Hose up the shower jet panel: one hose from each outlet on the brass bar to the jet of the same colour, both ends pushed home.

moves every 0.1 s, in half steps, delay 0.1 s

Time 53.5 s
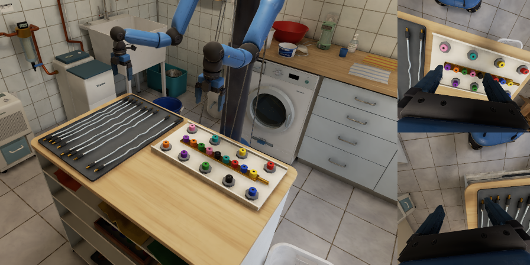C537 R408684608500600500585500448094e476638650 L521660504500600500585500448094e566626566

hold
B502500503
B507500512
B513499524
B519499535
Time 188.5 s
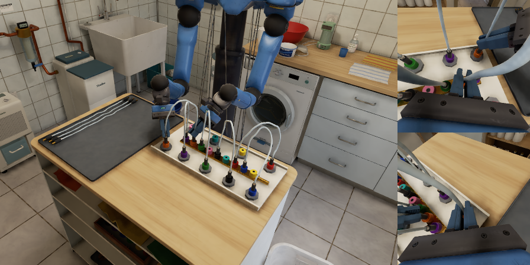C537 R478689485516570430403501478009e486688591 L505689491438569463449500586010e579685570

R500522500508500500500 L502522499507500494500
R500514500504500501500 L502514499503500495500
R500512500 L502512499
hold
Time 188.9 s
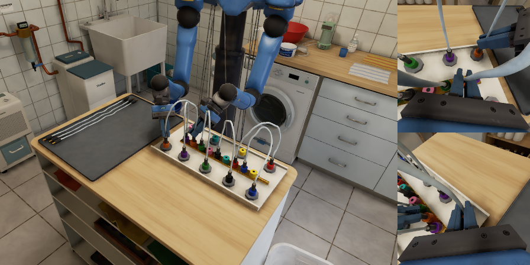C537 R478689485516570431403501478009e487689592 L505688491439570464449500586010e579686570

hold
R501512502504500501512 L500512500501500498511
hold
hold
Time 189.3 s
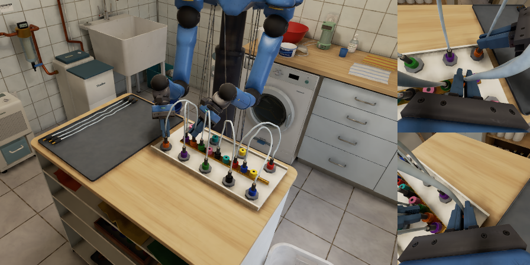C537 R478688485516571431402500478009e487688591 L505688491439571464449500586010e579685570

hold
L500508500
hold
R497494513 L512496507
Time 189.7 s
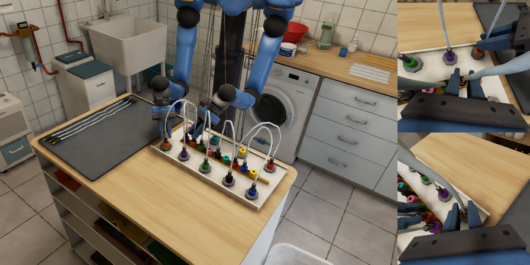C537 R478690485516572432403501478021e487689592 L505690491440572464449500586021e579685570

R492488533 L530488519
R490482548 L544480526
R488476557 L549474529
R480480544500496506500 L536482528500504500500
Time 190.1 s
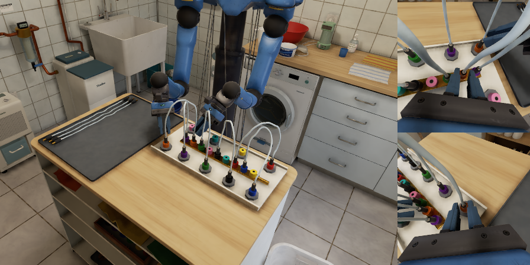C537 R477688490516572432402501478021e487690595 L509688493440572464449500586021e582687573

R468494519500490515500 L507494521502506499500
R442506500500478531500 L480506520502512499500
R410512496499464552500 L462512528501520498500
R386514498500456564500 L454514537501524498500
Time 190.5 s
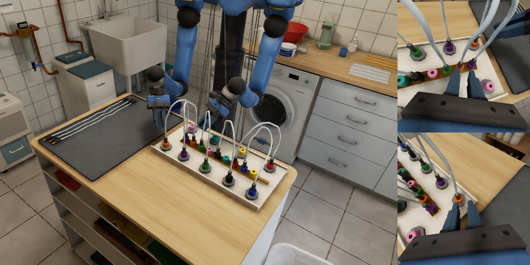C537 R469685497513573433406488469021e485690596 L513685500438572468453499588021e584688575

R377512503503452567500 L449512542502526499500
R375510505507448568500 L449510542500526500500
R373510504509448568500 L446510541500524500500
R372508500511450565500 L443510535499522502500
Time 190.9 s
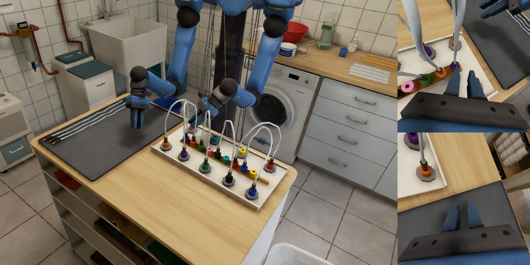C537 R442688497499577437440449439021e477687592 L502688508434573481471499596021e581687575

R373506496511450565500 L438510531497522503500
R374504493513450565500 L437510529497520503500
R372498494515450564500 L438508524497518503500
R375492495516450562500 L441504519499518502523
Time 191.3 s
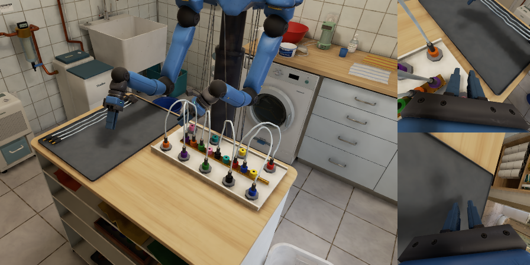C537 R414690497484578440497439421021e467682587 L489690516431571491488501599021e576686574

R376486499518450563500 L444500515501518502500
R376482501521452565500 L447496512501518502500
R374480501523452564500 L451496509500518500500
R383490501521456559500 L456506505502514499500
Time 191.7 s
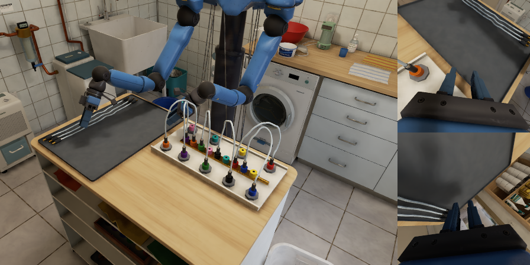C537 R385687496469576442553463424021e455674583 L476691519429570500502501600043e569682571

R400508497521464548500 L466522505502512499500
R430520491515478533500 L478530504500508500500
R464524489506490517500 L490528503
R487518491 L501520502
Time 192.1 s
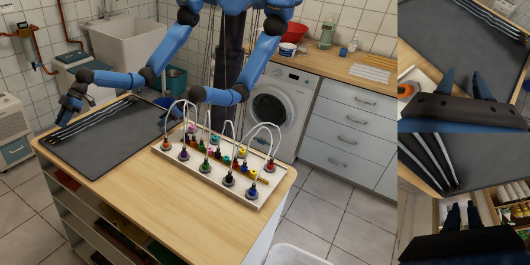C537 R363688496459571444579497439021e446667580 L467695520430571508511500599044e564678568

R498506494 L502508501
hold
R502500499500500500500 L500500500
hold
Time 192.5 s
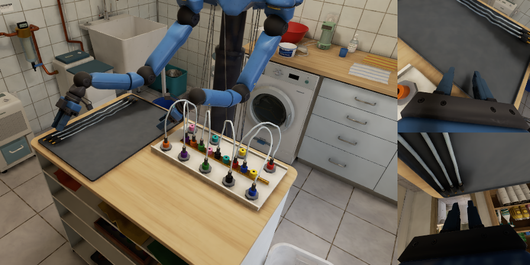C537 R361691495458571443580500440021e445666579 L467697520430571507511500599044e564679568

R499516496
R497540490500498500500
R497554488
R496552491
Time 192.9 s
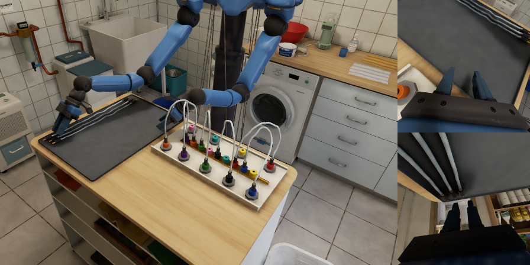C537 R361697493458571443580500441021e445665579 L467697520430571507511500599044e564679568

R497540495
R499524498 L500500500500502500500
R498522501 L500500500
R497520503501500498479
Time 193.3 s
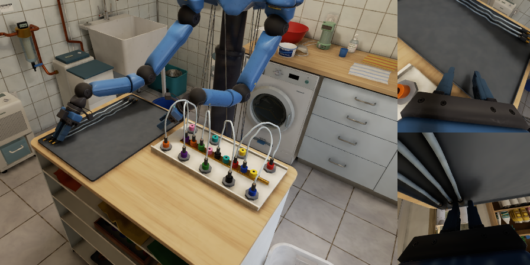C537 R361702492457570442581500441021e445665578 L468697520429570508512501599044e564679568

hold
hold
hold
hold
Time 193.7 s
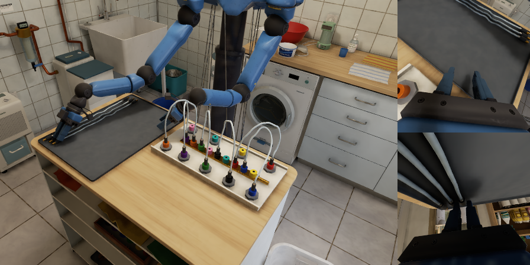C537 R361703492457570442581500441013e445665579 L468697520430571508512501599044e564679568

hold
hold
hold
R501498504 L498502501
R505478505499502496500
